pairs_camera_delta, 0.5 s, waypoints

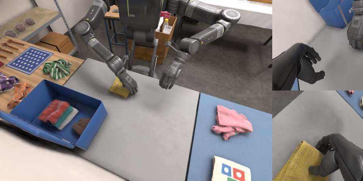R -48 -16 860, -18 46 87, 89 45 -5, 56, tips 15 11 125, 21 82 125, 4 82 125, -12 82 121, -28 85 109. L 157 -42 708, -13 67 73, 62 -52 59, 30, tips 15 -24 124, 21 -70 125, 4 -69 125, -13 -70 122, -28 -72 109. Base. Camera 1514, 0 -54 -84

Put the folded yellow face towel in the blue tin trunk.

R: position x=-6 y=-2 z=+1 rotation rx=+1.0 ry=-2.3 rz=+1.5 grip=-41 thumb thumb_x=+2 thumb_y=+29 thumb_z=-5 index index_x=+0 index_y=-17 index_z=-2 middle middle_x=+0 middle_y=-11 middle_z=-1 ring ring_x=+0 ring_y=-10 ring_z=+0 little little_x=+0 little_y=-11 little_z=+0 | L: position x=+1 y=-1 z=+0 rotation rx=+0.3 ry=+0.2 rz=+0.2 grip=+1 thumb thumb_x=+0 thumb_y=+0 thumb_z=+0 index index_x=+0 index_y=-1 index_z=+0 middle middle_x=+0 middle_y=+0 middle_z=+0 ring ring_x=+0 ring_y=+0 ring_z=+0 little little_x=+0 little_y=+0 little_z=+0 | base forward=+1 left=+0 turn_left=+0.0
